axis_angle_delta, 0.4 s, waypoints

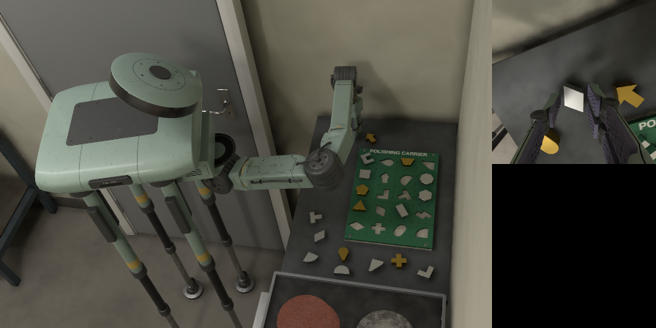R 647 216 32, 0 0 -100, 81 -58 0, 37. Base. Camera 557 -1157 1578, -14 63 -76, 98 -2 -19

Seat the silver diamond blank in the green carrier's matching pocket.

position: 0.0 0.0 -0.4; gripper: 2.2
base: 0.0 0.0 0.0
